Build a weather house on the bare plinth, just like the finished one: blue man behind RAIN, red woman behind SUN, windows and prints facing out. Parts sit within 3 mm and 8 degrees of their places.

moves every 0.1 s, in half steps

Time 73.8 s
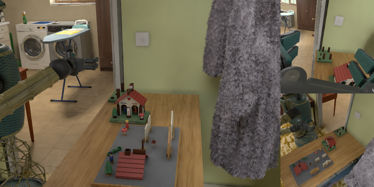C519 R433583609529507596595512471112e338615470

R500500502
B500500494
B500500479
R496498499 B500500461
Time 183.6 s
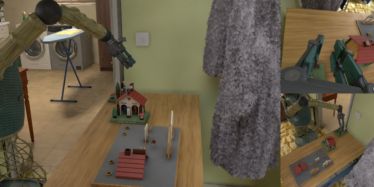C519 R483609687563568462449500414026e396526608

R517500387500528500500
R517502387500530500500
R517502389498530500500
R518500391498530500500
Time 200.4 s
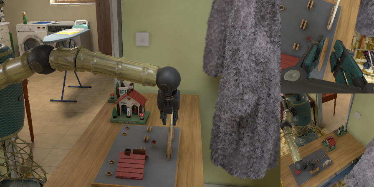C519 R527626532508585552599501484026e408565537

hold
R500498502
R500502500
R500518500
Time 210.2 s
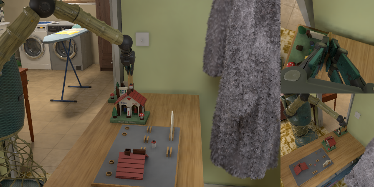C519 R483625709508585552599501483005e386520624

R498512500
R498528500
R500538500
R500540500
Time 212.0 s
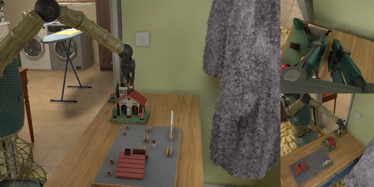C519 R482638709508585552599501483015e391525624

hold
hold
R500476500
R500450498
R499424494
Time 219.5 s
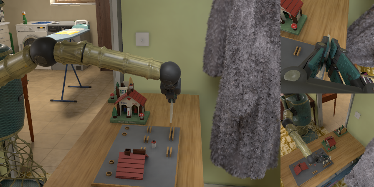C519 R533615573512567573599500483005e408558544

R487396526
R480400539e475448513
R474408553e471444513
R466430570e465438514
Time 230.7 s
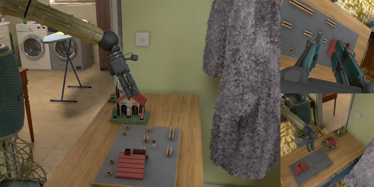C519 R490605549537589475493476403030e359510538

R514500398511514523500
R514502394512512521500
R514506394512510521500e531554452
R514516398514508520500e536556460
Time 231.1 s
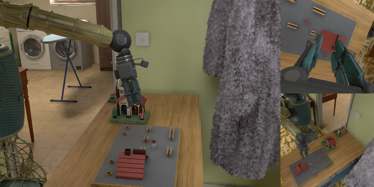C519 R493606526519596481487483402030e365522526

R514536408514506518500
R509558420516506516500
R507580441516504514500
R506590461514504513500
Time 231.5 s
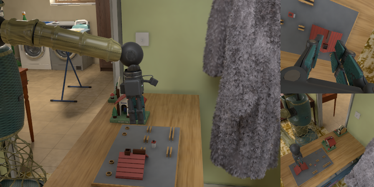C519 R495617509505600493485494401030e374536517

R504584479511504511500
R501570492509502507500e525540489
R498554498504500504500e515524494
R498536502e508514497
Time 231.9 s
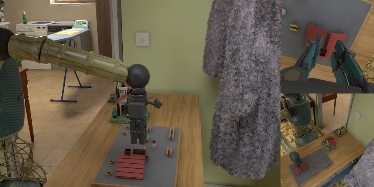C519 R496634505499600500484500401030e379546514

R500516502e502506498
Re500502498
hold
hold
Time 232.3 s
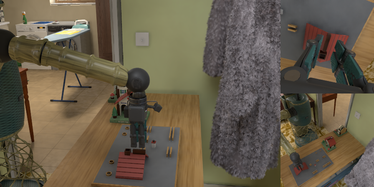C519 R496636505499600500484500401030e380547513

hold
hold
R498498502
R498498504
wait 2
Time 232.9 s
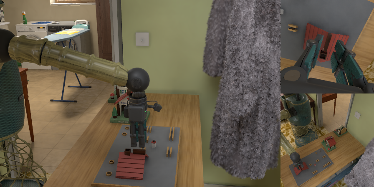C519 R496636506499600500484500401030e380547514

R500502502
R500522502
R500542502
R500548500
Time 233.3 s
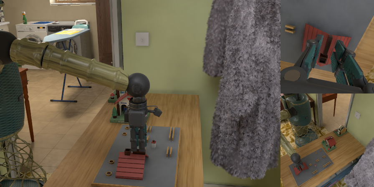C519 R496642506499600500484500401030e381548513

R500536500
R498518502
hold
hold
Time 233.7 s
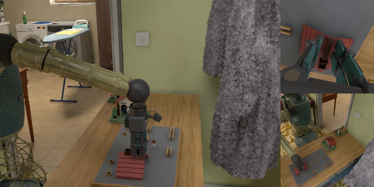C519 R496646506499600500484500401030e381550512

R500498500500500500470
hold
hold
hold
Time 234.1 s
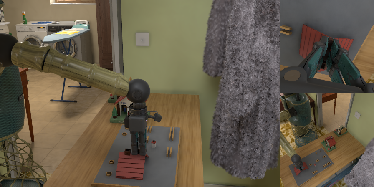C519 R496646506499600500484500401009e382551512

R498496502
R498486502
R500474500
R500464500e495484509
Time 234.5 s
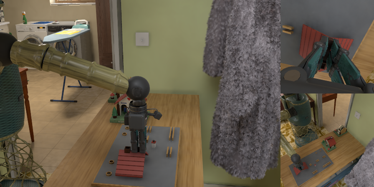C519 R496643506499600500484500401009e381550512

R500462502
R498472504
R498490502
hold
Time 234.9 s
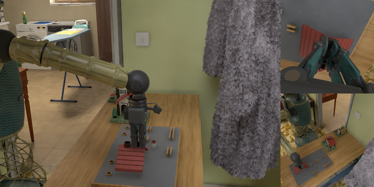C519 R495638506499600500484500401009e380547514

hold
hold
hold
R500474502500494500500
R500448502500488500500
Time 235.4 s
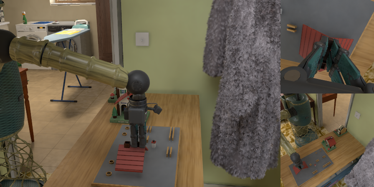C519 R496637506499600500485500401009e380547514

R497420506500480500500
R497404512500474500500
R498394518500472500500
R497394527500470500500e486466518
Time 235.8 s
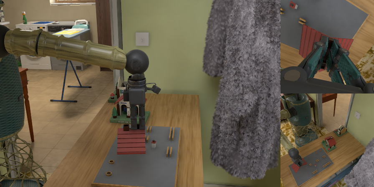C519 R495618508499600500503500400009e376542514

R493398541500466500500
R491410559500464500500
R489432580500464500500
R489456594500464500500
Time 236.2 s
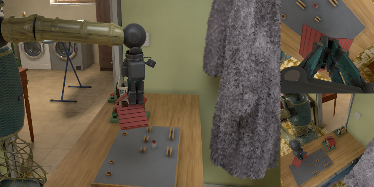C519 R494599520500600500529500404009e373535518

R487478600500462500500
R486492602500462502500e496480521
R485498600500462502500e499480522
R487498600500462500500e500484520
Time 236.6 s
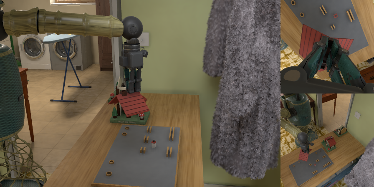C519 R491596542499600499555500417009e372530523

R487498598502464500500
R487498596502464500500
R487500594502462500500
R486498592500462500500
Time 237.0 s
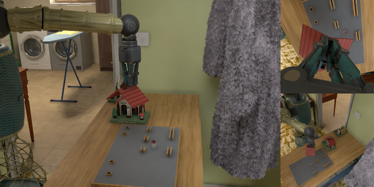C519 R488596563500600500577500436009e373528526

R488498592500462500500
R488498592500462502500e515492528
R488500590502464502500e515492528
R486498590502464500500
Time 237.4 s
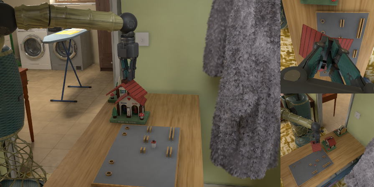C519 R485596582499600500592501460009e376526532

R486498590500462500500
R488498590500462500500
R488500590500462500500
R488498588500464500500
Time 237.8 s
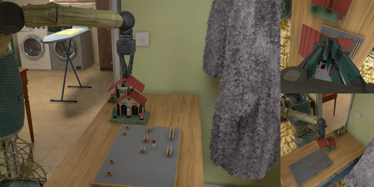C519 R482596602499600500599500488009e381526538

R488498588502464500500e520498538
R488498590502462500500
R486500590500462500500
R486500590500462500500
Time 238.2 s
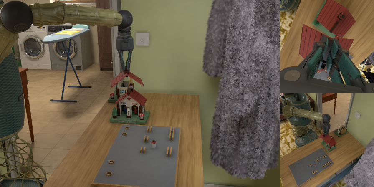C519 R480596621500600500599501516009e385526547

R486498592500462500500
R486498592500464500500
R486500592500464500500e524502552
R489500594502462500500e524504554
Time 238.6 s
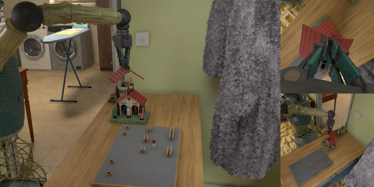C519 R477596641499600499590501543009e391527557

R487498596502462500500e526508555
R487500596500462500500e527510557
R487498598500462500500e525510562
R485498600500464500500e526510565
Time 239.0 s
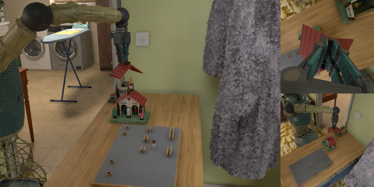C519 R474595662499600500574501567009e397528570

R484500603500464500500e524512570
R486500604500462500500e523514574
R486502606500462500500e521518578
R484504609500464500500e519520580
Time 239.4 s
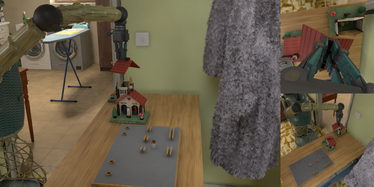C519 R471596685499600499552502585009e402532587

R484520605502466500500e519526578
R487540598502468500500
R489564580500470498500
R492580557500472498500
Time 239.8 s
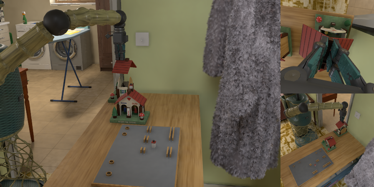C519 R468604706499600499530502595009e407539603

R496582533502476500500
R498576514502482500500
R498560504500490500500e514522500
R498542502e506510501
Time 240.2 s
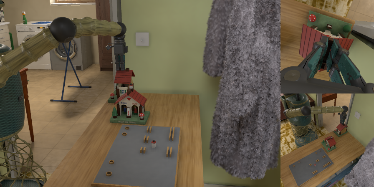C519 R467620711499600499516501599009e411546606

R500520500
hold
R500498498
R498498500
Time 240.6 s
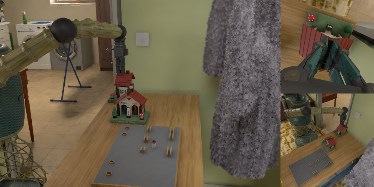C519 R467623711499600499516501599009e412547606

hold
hold
R500500498
hold
hold
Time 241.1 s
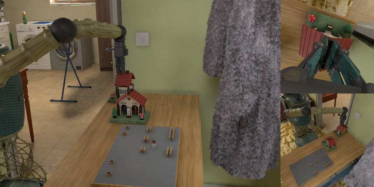C519 R467623710499600499516501599009e412547605

hold
R500502500
R500504500500500498500
R500506502
R498506502
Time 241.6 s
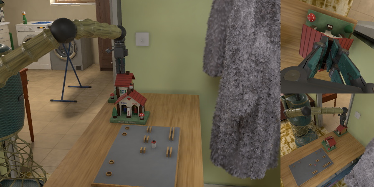C519 R467624711500600499516501599009e412547606

R498506500
R500504500
R500504500
R500504500
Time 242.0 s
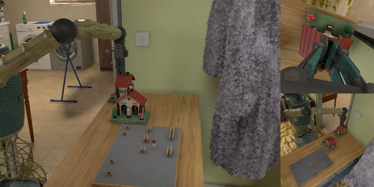C519 R467626711500600499516501599009e412548606

R500504500
R500506500
R500508500
R500508500
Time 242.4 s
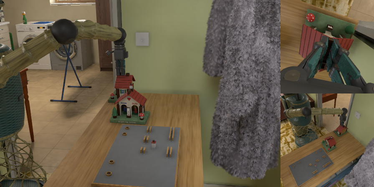C519 R467627711500600499516501599009e413548605

R500506500
R498506500
R498506500
hold
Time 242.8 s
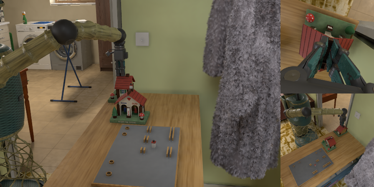C519 R467628711500600499516501599009e413549605

R500500500
hold
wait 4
R500500500500500500510
hold
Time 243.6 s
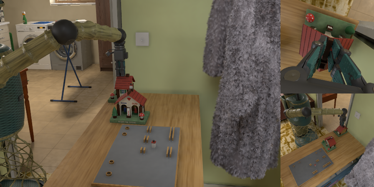C519 R467628711500600499516501599020e413549605

hold
hold
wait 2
R500476500
R500450496500502500518
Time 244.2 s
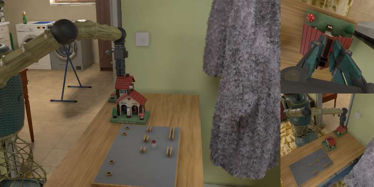C519 R467625711500600499516501599020e413548605

R504428481500512502500
R508422463503522506500
R515438438503530508500e487474453
R521460419503534510500e489480441
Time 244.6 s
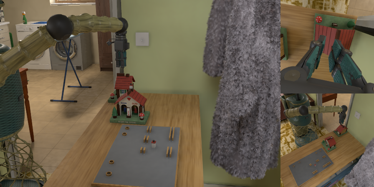C519 R469611700496600501534501594023e410543599

R522478413503536510500e494488432
R522492415505536509500e496494430
R521498419505536509500
R519500421505536509500
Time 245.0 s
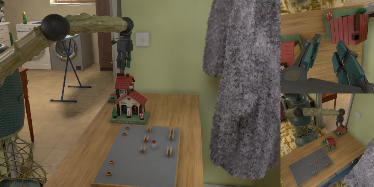C519 R474609682490599507558500582038e408541584

R519498423505536507500
R520500425505536507500
R518500427507536507500
R518500429507536505500e485496437
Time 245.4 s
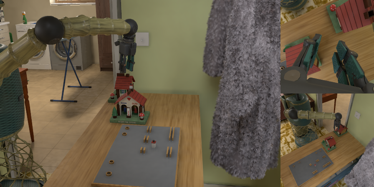C519 R478609666487598515578501563038e407542569

R518498429507536505500e481494442
R517498434509536505500
R519500433509536505500
R518500431509536505500
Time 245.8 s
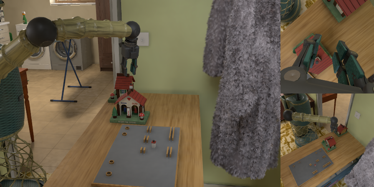C519 R482609651489596524592501539038e403542555

R517498434508536503500
R517498436508536501500
R517498438508536501500e472496449
R517500438508536501500e470494451
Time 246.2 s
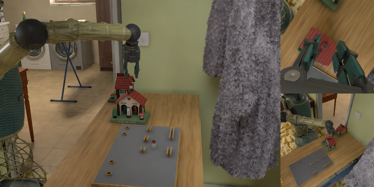C519 R486609637496595532599501512038e397542543

R517500436510536501500e470498449
R517498436510536501500
R519498435510536499500
R519500437508534499500
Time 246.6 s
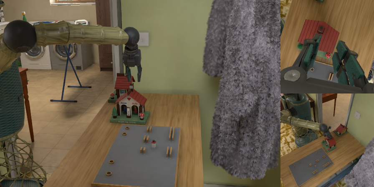C519 R490609623505592539599501485038e390542532

R517500438508536499500
R517498438510536497500
R517498438509536495500e463490462
R517498436507536495500
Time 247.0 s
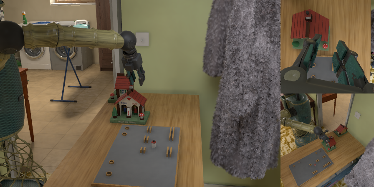C519 R494609609519589542591500459038e383541522

R517498438507536495500
R517500436507536495500
R519498433507536495500
R519498435507536495500
